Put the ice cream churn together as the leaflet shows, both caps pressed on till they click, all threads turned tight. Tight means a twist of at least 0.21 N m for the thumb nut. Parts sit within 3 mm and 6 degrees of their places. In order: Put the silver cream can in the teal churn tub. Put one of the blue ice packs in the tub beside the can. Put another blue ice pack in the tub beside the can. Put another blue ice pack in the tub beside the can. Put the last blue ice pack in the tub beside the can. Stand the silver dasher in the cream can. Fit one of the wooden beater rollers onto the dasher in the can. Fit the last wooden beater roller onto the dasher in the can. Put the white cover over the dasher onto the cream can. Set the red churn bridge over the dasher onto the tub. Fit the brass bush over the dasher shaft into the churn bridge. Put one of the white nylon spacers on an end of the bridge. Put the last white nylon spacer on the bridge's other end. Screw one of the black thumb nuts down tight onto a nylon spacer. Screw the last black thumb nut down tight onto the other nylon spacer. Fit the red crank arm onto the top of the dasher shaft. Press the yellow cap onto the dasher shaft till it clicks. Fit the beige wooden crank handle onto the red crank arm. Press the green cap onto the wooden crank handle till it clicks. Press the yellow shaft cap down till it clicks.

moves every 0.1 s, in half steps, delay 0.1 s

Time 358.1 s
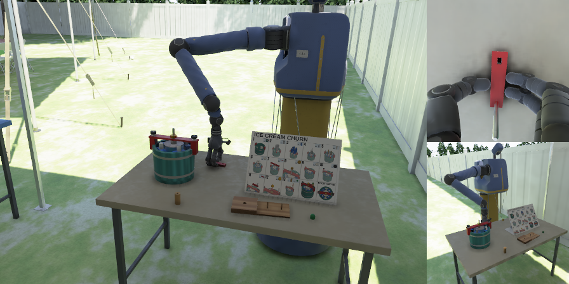C521 R507702712501600500459501409026t500475658i515523660m485524660e455550781

Rt500502500i500495500m500495500
Rt500500499i500499499m500499499
Rt500505497i500496498m500496498
Rt500510494i500493495m500493496
Rt500511495i500492496m500492497
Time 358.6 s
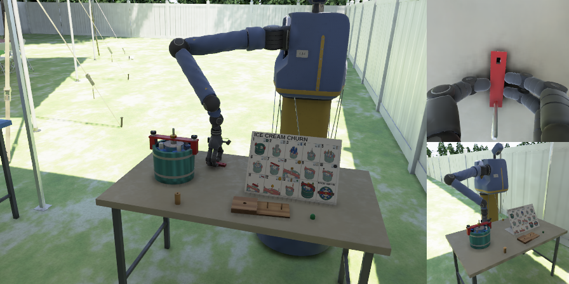C521 R507702712501600500459501409023t500475658i515521660m485521660e455550782

Rt500511495i500490496m500490496
hold
hold
hold
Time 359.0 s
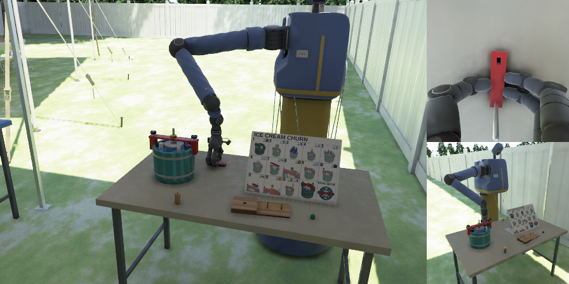C521 R507702712501600500459501409020t500477657i515520659m485520659e455550782

R502472501499494502500
R502444501499488502500e494476519
R502422501500476500500e494466524
R500412500500468500500e495464526
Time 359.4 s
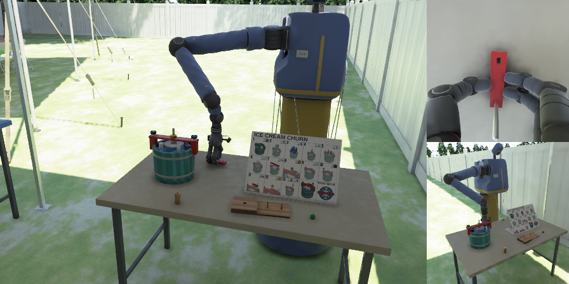C521 R507697712500600500463500407020t500477658i515520660m485520659e454547783

R498412495502462501500e493468525
R496418494502460501500e496468518
R495426491503460499500
R493432490502462501500
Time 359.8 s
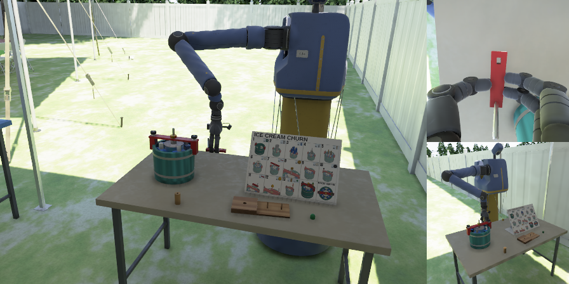C521 R506679712500600500488500401020t500477658i515520660m485520659e453540789

R490436487502462501500
R490440487502462501500
R489444484500462500500
R489448484500462500500
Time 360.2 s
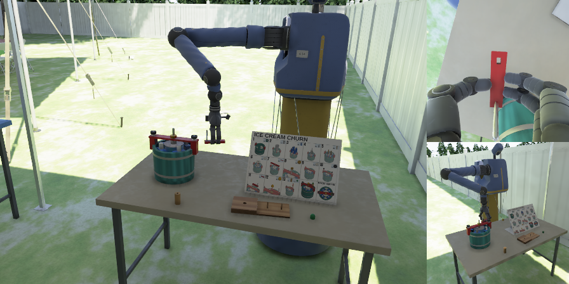C521 R504666709500600500517500401020t500477658i515520660m485520659e452535792

R488452484502460501500
R488454482502460501500e499478497
R487458481500462500500
R487460481500462500500
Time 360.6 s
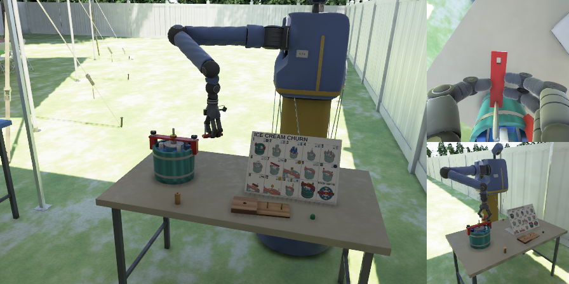C521 R501656705500600500544500410020t500477658i515520660m485520659e452532793

R486464483502462501500
R485462480502462501500
R485468480500462500500
R483470479500462500500
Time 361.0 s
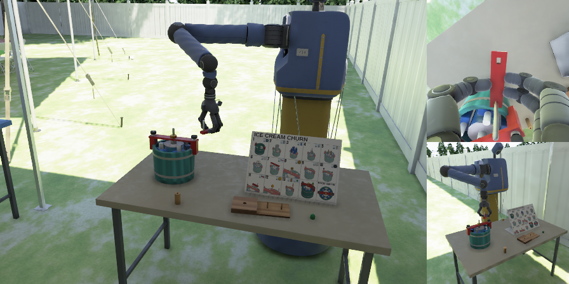C521 R498649701500600501568500426020t500477658i515520660m485520659e453529792

R483470479499462502500
R485472478499462502500e504486491
R485474480500462500500e503484493
R481472479500462500500
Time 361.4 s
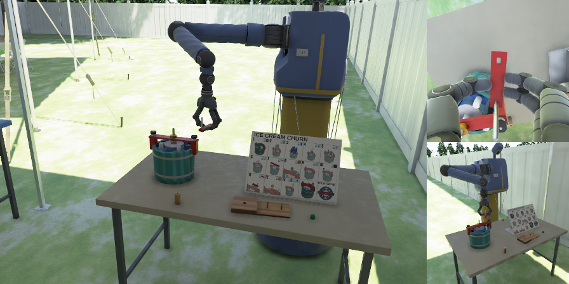C521 R494644696500600500586500448020t500477658i515520660m485520659e453526790

R484472478502462501500
R483480479502462501500
R484480478500462500500
R484478478499462502500
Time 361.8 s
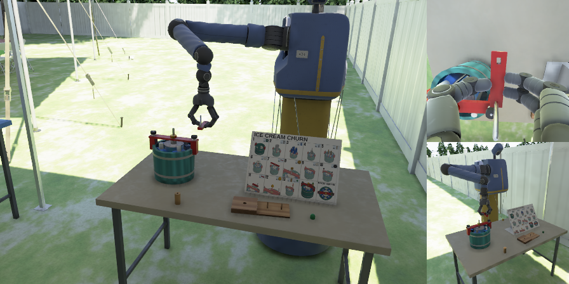C521 R489639692500600501597500474020t500477658i515520660m485520659e453524788

R484478478499462502500
R484480478500462500500
R481480479500460500500e503486488
R483480479499460502500
